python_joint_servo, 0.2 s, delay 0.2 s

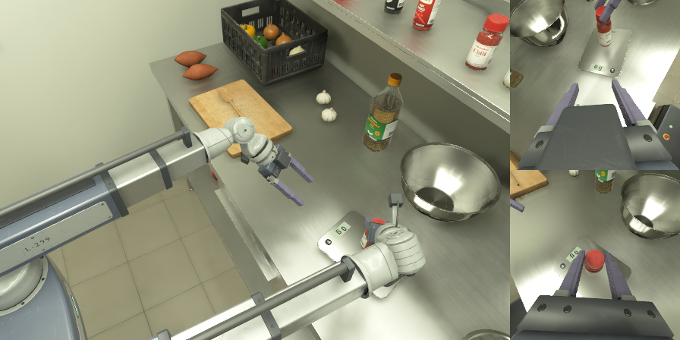R joints 2 126 143 39 -64 120, 827 -61 153, 45 56 -70, 76 -65 -2, 38. L joints 6 85 75 37 -63 -70, 729 115 150, 51 -49 -71, -78 -61 -13, 64. Torso joints 730. Camera 348 -361 907, 30 59 -75, 88 -47 -2
right.servo_j([0.035, 0.126, 0.143, 0.686, -1.123, 2.090])
right.gripper.move(0.038)
left.servo_j([0.110, 0.085, 0.075, 0.653, -1.103, -1.228])
left.gripper.move(0.064)
torso.move(0.730)

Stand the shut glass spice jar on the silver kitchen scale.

right.servo_j([0.045, 0.128, 0.146, 0.665, -1.128, 2.072])
right.gripper.move(0.029)
